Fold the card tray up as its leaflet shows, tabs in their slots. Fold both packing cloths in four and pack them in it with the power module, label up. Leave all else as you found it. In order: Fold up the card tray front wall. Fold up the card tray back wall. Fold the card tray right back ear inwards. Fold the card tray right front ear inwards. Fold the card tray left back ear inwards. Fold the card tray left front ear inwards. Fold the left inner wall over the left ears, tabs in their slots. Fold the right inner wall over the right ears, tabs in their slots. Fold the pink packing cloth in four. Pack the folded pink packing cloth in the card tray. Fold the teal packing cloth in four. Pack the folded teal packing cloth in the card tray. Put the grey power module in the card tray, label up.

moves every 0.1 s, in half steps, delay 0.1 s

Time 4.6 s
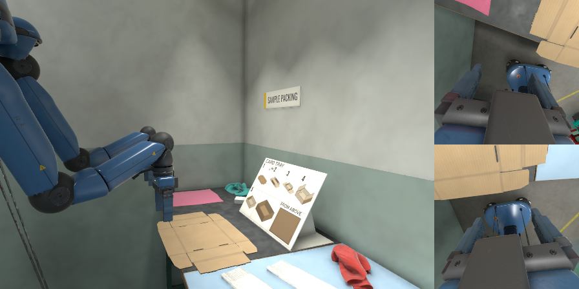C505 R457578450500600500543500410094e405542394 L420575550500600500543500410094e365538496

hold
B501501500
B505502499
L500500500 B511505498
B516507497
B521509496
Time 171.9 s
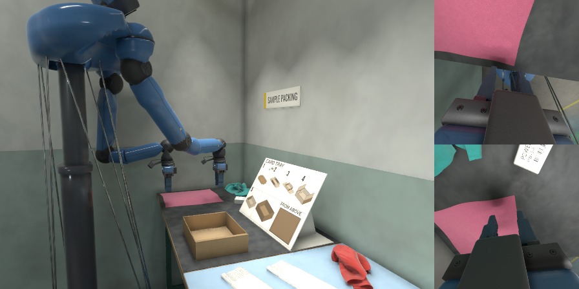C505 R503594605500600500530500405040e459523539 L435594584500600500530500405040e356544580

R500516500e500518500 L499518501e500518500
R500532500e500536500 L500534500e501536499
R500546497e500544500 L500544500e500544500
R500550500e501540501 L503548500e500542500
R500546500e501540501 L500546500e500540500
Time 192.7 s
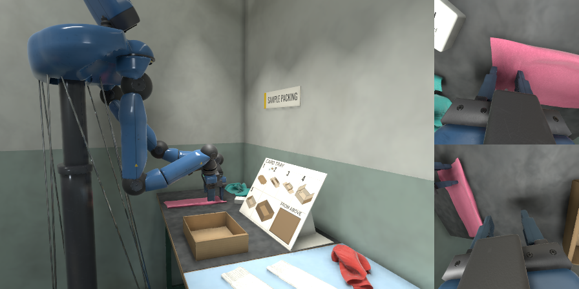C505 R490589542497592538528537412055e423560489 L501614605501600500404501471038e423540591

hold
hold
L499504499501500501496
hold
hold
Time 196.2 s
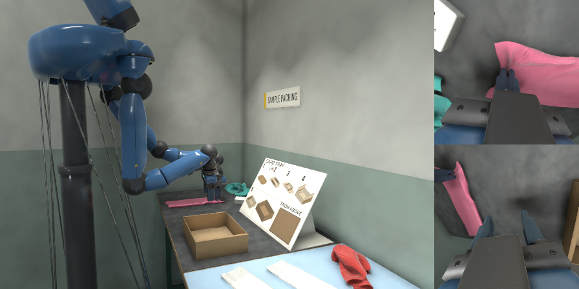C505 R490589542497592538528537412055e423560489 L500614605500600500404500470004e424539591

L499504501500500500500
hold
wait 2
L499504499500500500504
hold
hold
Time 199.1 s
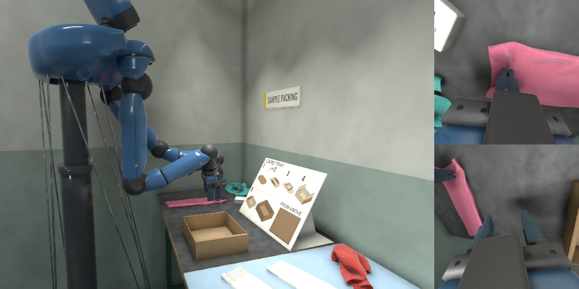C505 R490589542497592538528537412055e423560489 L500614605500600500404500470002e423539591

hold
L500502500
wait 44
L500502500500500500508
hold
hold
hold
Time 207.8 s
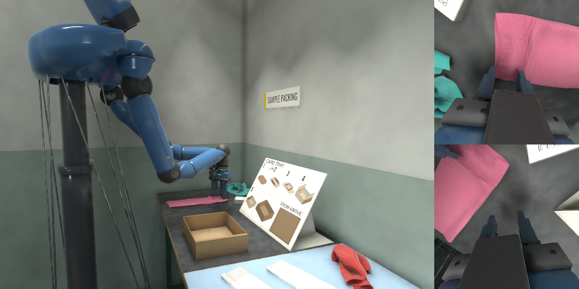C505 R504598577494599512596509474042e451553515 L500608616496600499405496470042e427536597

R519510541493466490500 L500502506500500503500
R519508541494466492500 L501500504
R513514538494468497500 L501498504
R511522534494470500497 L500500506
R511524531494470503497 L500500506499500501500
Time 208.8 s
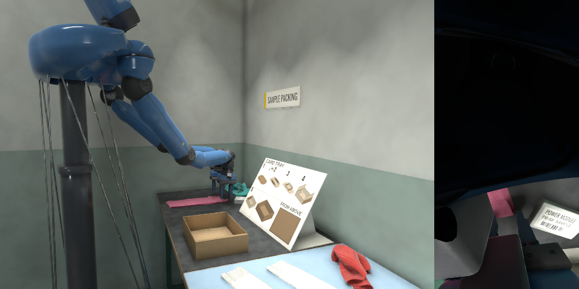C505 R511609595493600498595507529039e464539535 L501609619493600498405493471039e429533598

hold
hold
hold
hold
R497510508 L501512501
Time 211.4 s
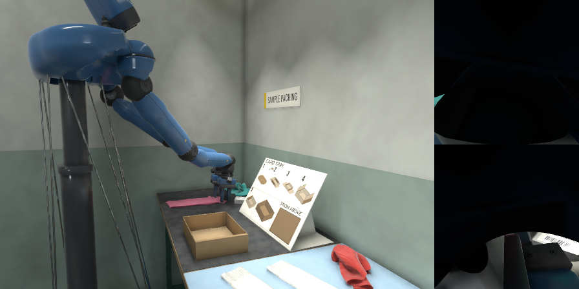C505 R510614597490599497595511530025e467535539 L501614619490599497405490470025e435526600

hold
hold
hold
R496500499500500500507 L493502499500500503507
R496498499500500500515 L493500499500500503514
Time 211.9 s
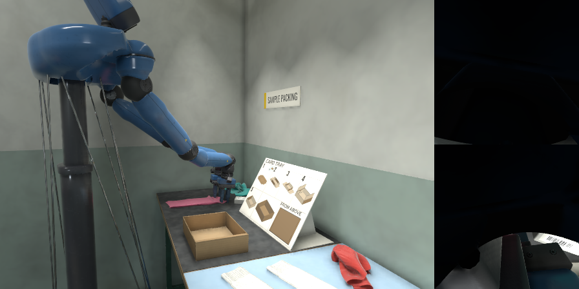C505 R509614596489599496595512530023e467534539 L500614619489599497405489470023e435526600

R494498497 L492500497
R493498499501500501521 L490500496499502501520
R493498499 L493500499
R497498500 L497502500
hold
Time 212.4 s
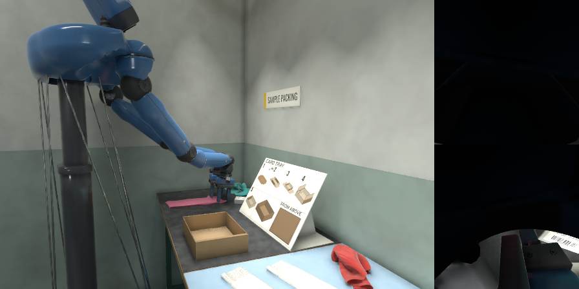C505 R507614596488599497595512530043e465537538 L498614618488599496405488471043e432529600

L499502499
R499500499499500499500 L499502499500500497500
R499500499501500496500 L500502500501500496500
R500502500503500494500 L500504500503500494500
R500502500501500493500 L500504500503500492500
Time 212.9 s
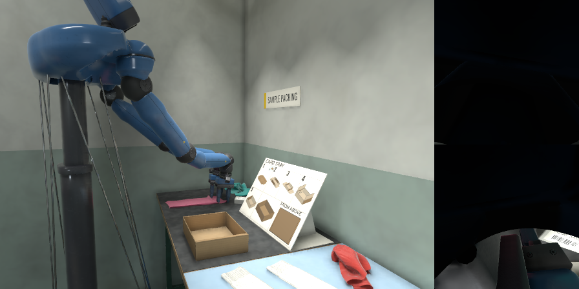C505 R507614596490599497595511530043e464538537 L498614618490599497405489471042e431531599

R499504501503500492500 L499504499501500493500
R499504501503500492500 L499504499501500493500
R500502500 L499504499
hold
L500504500
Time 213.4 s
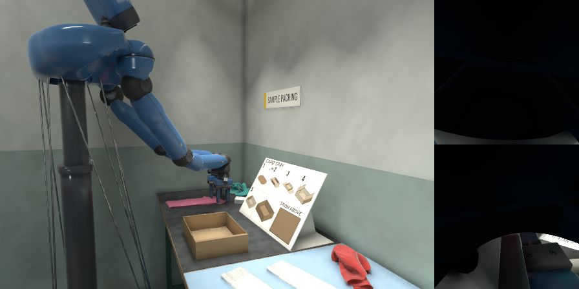C505 R507615596496600499595504530043e461540535 L498615618496600499404496471042e426537598

hold
R500502500500500500495 L497504500500498500496
R499502499
R496502499 L496504499500500500495
R496502499 L496504499500500500496
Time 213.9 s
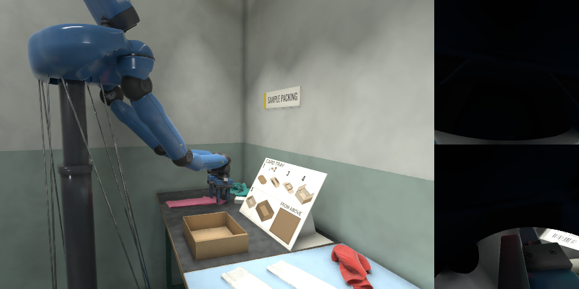C505 R507615596496600499595504530043e461541535 L498615618496600499405496470039e425537598

R496502499499500501495 L496504499500500500495
R496502499 L496504499499500501496
R496502499499500501496 L496504499
hold
hold
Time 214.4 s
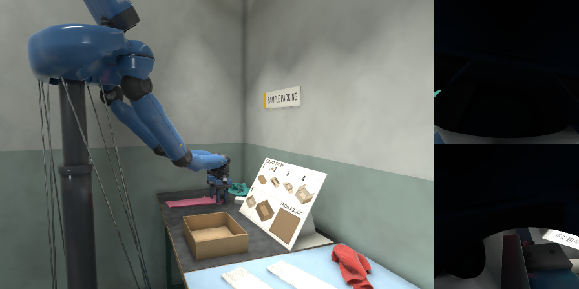C505 R506615595495600498595505530031e461541534 L497615618495600498405495470031e425537597

R497502500501500501496 L496504499500500500496
R496502499 L494504497
R496502499499500501496 L496504499500500503496
R496502499 L494504500
R497502500499500501496 L496504499499500501496
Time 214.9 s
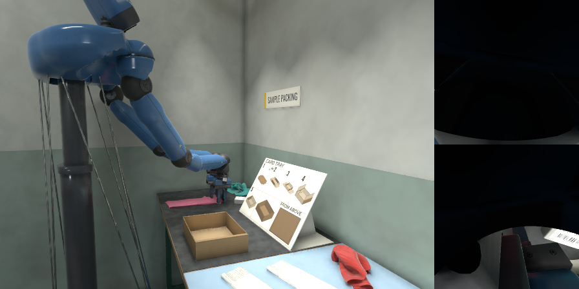C505 R505615595494600498595506530023e460541534 L496614617494600498405494470022e424537597

R496502499 L494504497
R496502499500500503496 L494504500499500501496
R496502499 L493504499
R496502499500500500496 L494504497501500501495
R494502497499500501500 L494504497
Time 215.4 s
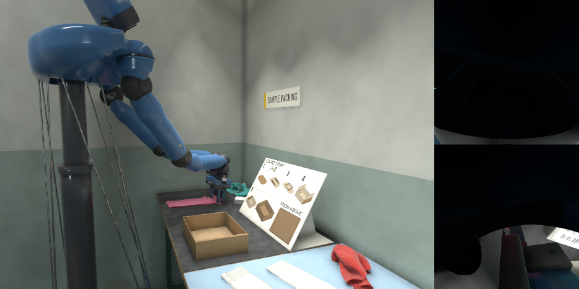C505 R504615595493600498595507530015e460541534 L495614617493600498405493470015e424538597

R494502497499500501497 L493504499499500501496
L493504499
R499502499
hold
L499504499500500500497
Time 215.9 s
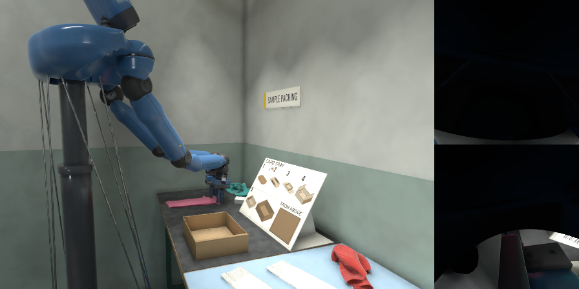C505 R503615594492600498595508530007e460542534 L494614617493600498405492470011e423539597

R500502500500500500497
L499504499500500500497
hold
hold
R499498499501500499500 L497500500
R499494499500500497500 L497496500501500499500
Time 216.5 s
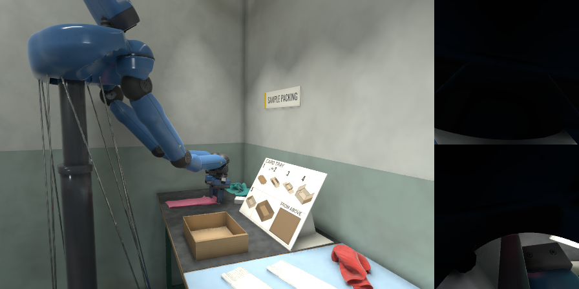C505 R503615595492600498595508530003e459542533 L494614617493600498405492470010e422539597

R500492500500500497500 L500494500501500496497
R500488500501500496500 L500490500501500496500
R499478499501500493497 L497480500501500496500
R496468499503500492500 L499468499503500492500
R496466499503500492500 L499464499503500492500
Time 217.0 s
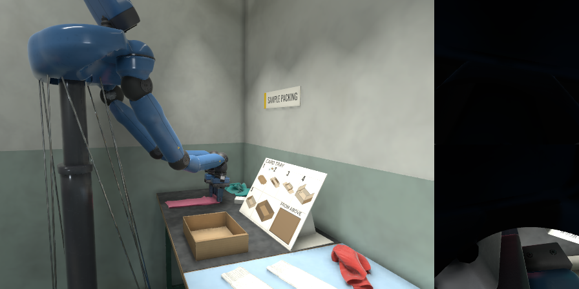C505 R503611594496600499595504530003e457544531 L493612617496600499405496470009e419542596

R494466497503500492504 L499464499503500492500
R496464499503500492500 L497466500503500492500
R496466499501500493500 L499468501503500492500
R499480499501500496500 L500480500
R500494500
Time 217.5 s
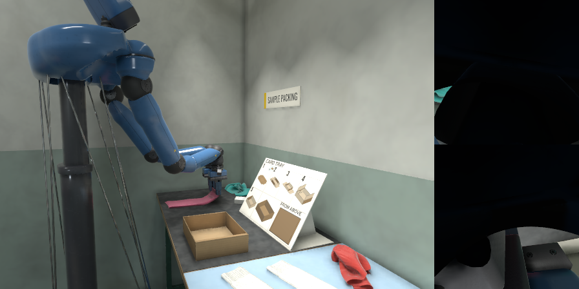C505 R502602594504600501595496530003e453547528 L493602617505600502405505470009e413546594

L500500500
hold
hold
hold
R496482499500500494500 L496482499501500496500
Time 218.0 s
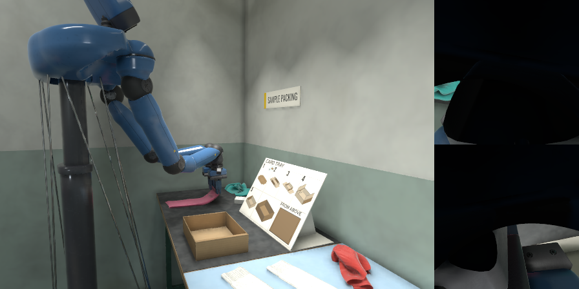C505 R502601594505600502595495530003e453548528 L493601617505600502405505470009e413546594

R492464497503500489500 L494464497504500490500
R489456497504500487500 L492456497504500487500
R490456496503500489500 L492456497503500489500
R490458496503500489500 L492458497503500489500
R492460497503500489500 L494460497506500489500
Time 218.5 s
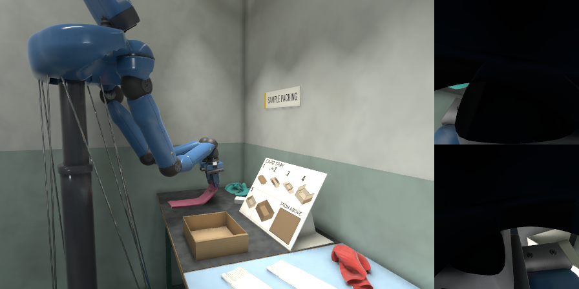C505 R499590593515599505594484530003e448550525 L491590616516599505406517471009e407550592

R492458497503500489500 L493460499504500490500
R490458496504500487500 L493458499503500489500
R486460494504500484500 L487458496504500484500
R482460496504500482500 L482458493507500482500
R480458494506500480500 L479460493507500482500
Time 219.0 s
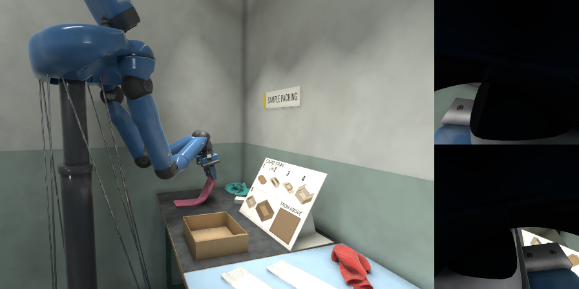C505 R496580592527596508591472529003e445552523 L489580615527596509409529472009e402552591

R480458494507500479500 L480460494506500480500
R479460493506500480500 L482460496506500480500
R480460494507500482500 L480458494507500482500
R482460493507500482500 L482458493507500482497
R482458493506500480500 L482458493506500480500
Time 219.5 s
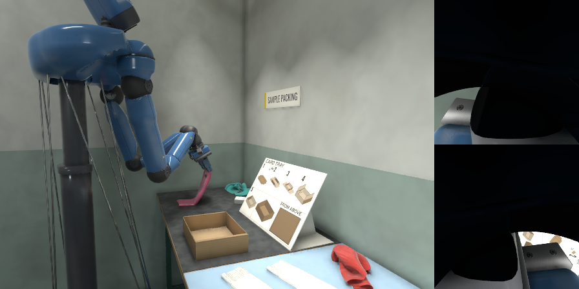C505 R490567590546587515583451526003e437555517 L483567613547587515417549474009e389557587

R479458493506500480500 L480460494506500480500
R480458494506500480500 L480458494506500480500
R480458494506500480500 L479458493506500480497
R480458494506500480500 L480458494507500482500
R482458493506500480500 L480458494507500482500
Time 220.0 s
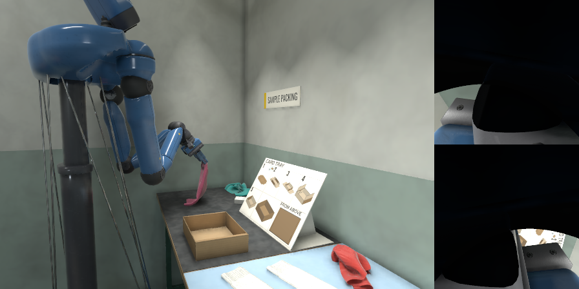C505 R485556589560577519574437524003e433556514 L477557612561577519426564477002e380559584

R482460493507502482500 L482460493506500480504
R487476496504502487500 L489476494
hold
L501500501
hold
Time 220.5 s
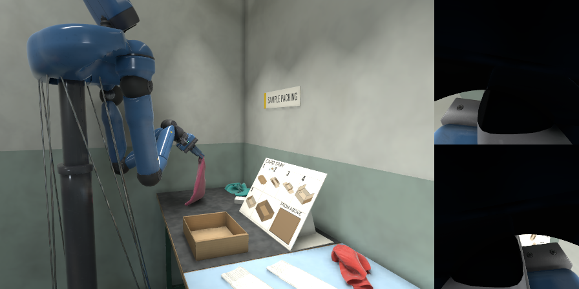C505 R482550588569569521566428521003e430557512 L474550611568570522433572479003e374559583

hold
hold
L499498499501500499500
hold
L500500500
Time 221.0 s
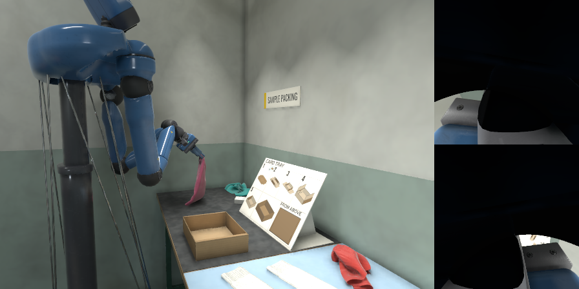C505 R482550588569569521566428521003e430557512 L474550611569569522434572480003e374559583

hold
hold
hold
L500502500
hold
hold
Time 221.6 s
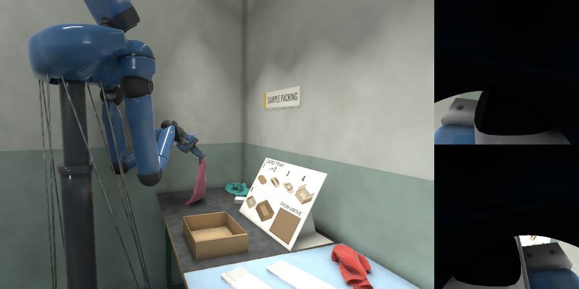C505 R482550588569569521566428521003e430557512 L474550611569569522434572480003e374559583

hold
L500498500
R500492500 L500492500
R500480500e500482500 L500482500e500482500
R500468500e500466497 L500468500e497464500
R499456499e501458499 L499456499e500458500
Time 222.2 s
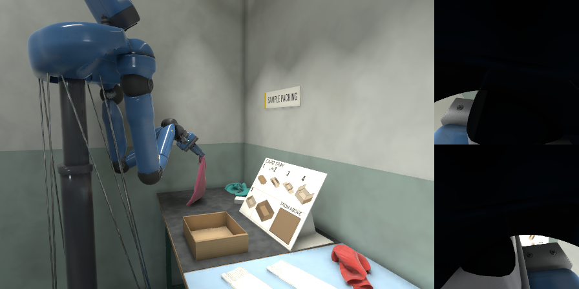C505 R482546588569569521566428521003e430553513 L475546611569569522434572480003e374556583

R499448499e501458507 L499448499e508458503
R500452500e501458504 L500450500e507460501
R500460500e501460499 L500460500e501460501
R500462500e500462497 L500462500e499460499
R500460500e500460500 L500460500e500460500
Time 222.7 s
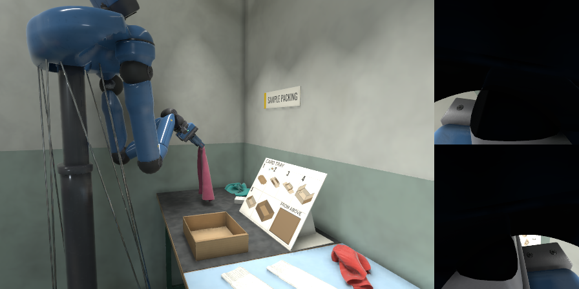C505 R482533588569569521566428521003e431542513 L474534611568570522434572480003e375544583

R500460500e500460497 L500460500e500460500
R500460500e501460499 L500460500e500460500
R500460500e500460497 L500460500e500460500
R500462500e500460497 L500462500e497460500
R500470500e500462492 L500470500e492460497
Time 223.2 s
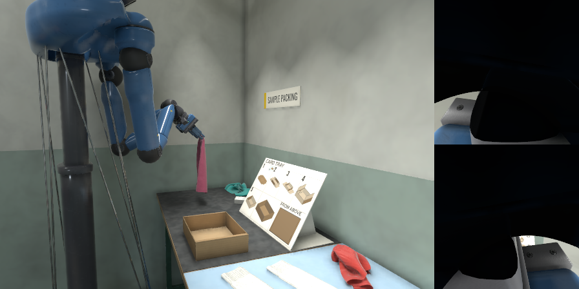C505 R482522588569569521566428521003e431530513 L474522611569569522434572480003e375533583

R499482499e499474490 L499482499e492472497
R499494499
hold
hold
hold
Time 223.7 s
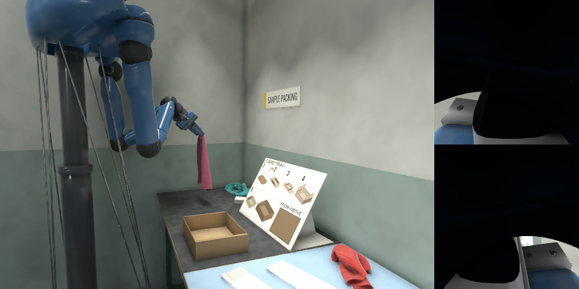C505 R482520588569569521566428521003e430527512 L474520611569569522434572480003e374530582

hold
hold
hold
hold
hold
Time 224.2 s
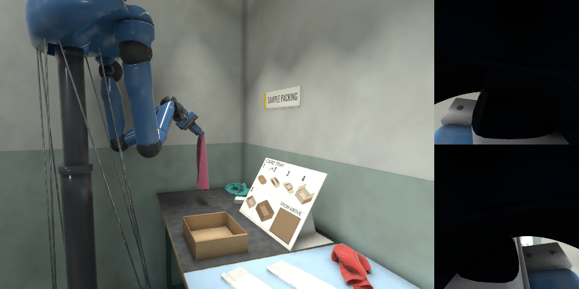C505 R482520588569569521566428521003e430527512 L474520611569569522434572480003e374530583

hold
hold
hold
L500500500
hold
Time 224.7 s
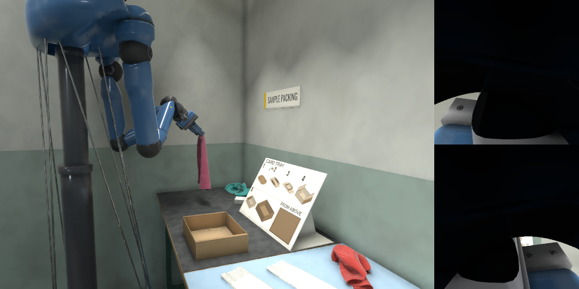C505 R482520588569569521566428521003e430527512 L474520611569569522434572480003e374530583

hold
hold
hold
hold
hold
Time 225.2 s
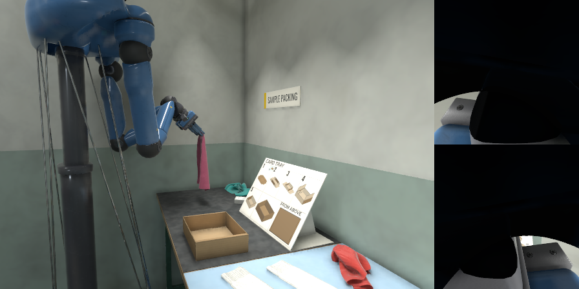C505 R482520588569569521566428521003e430527512 L474520611569569522434572480003e374530582

hold
hold
hold
hold
B499499498
B497493490
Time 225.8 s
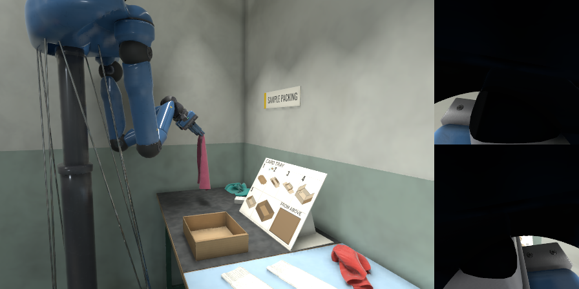C505 R482520588569569521566428521003e430527512 L474520611569569522434572480003e374530582

B494484479
B491475468
B488468458
R505498486 B485463449
B483459444
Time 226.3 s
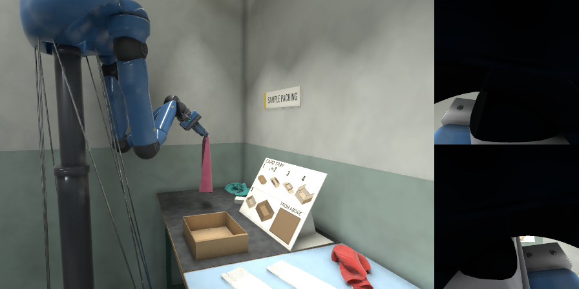C505 R491520564571569513568428513003e431527491 L486521587571569514432572487003e384530568

B482456441
B481456440
B481458441
B483461445
B486465451
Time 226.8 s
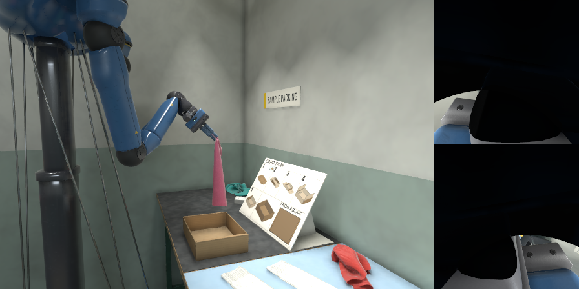C505 R500520516572570499570428499003e427527461 L500520540572570499431572502003e395530545

R498500504500500500500 B488470459
B491477469
B495486480
B498494491
hold
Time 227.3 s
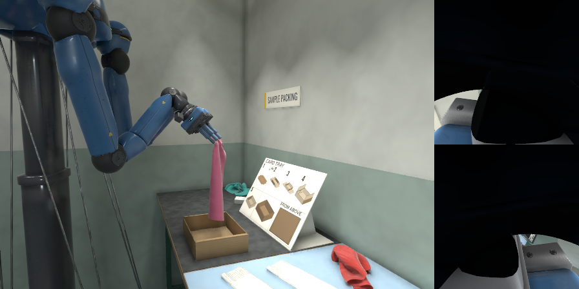C505 R500520481571569489569428489003e420527438 L503520505571569489432572512003e401530527

R501500509
hold
hold
hold
hold
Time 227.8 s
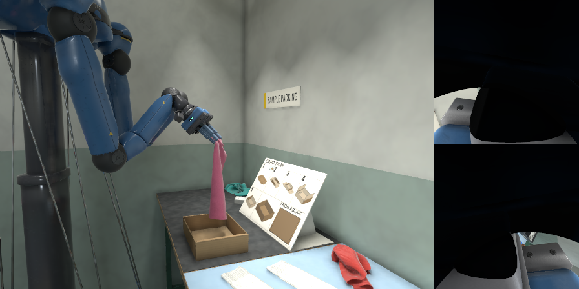C505 R500520483571569488569428489003e420527439 L504520507571569489432572511003e401530527

hold
hold
hold
hold
hold
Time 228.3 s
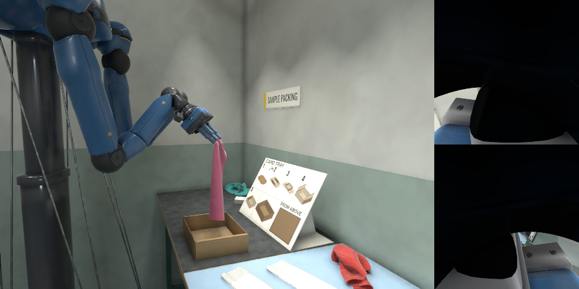C505 R500520483571569488569428489003e420527438 L503520507571569489432572512003e401530527

hold
hold
hold
hold
hold
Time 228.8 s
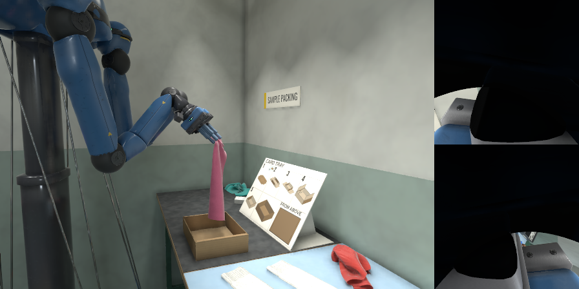C505 R500520482571569488569428489003e420527438 L503520506571569489432572512003e401530527

hold
hold
hold
hold
hold
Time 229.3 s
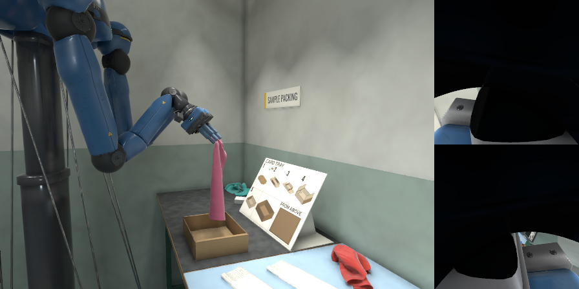C505 R500520483571569488569428489003e420527438 L503520507571569489432572512003e401530527

R506500500499492502500 L500500500499492502500
R513502498499482504500 L501502498499482504500
R518502497501480504500 L499502496501480504500
R516502497501480504500 L499502496501480504500
R516502497501480504500 L499502496499480504500
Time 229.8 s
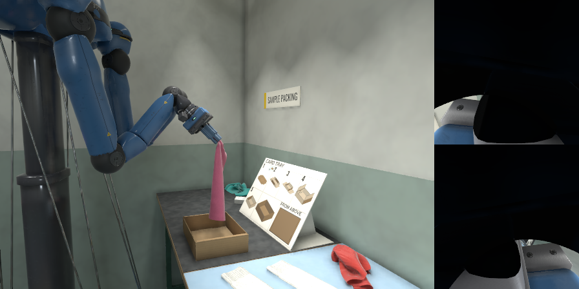C505 R503520482570572497572430498003e420528436 L503521506570571497429570503003e403529525

R516502497501480504500 L499502496498480506500
R515502499499480504500 L499502497500480506500
R515502499499480504500 L499502497501480504500
R515502499501480504500 L499502497499480504500
R515502499501480504500 L499500496499480504500
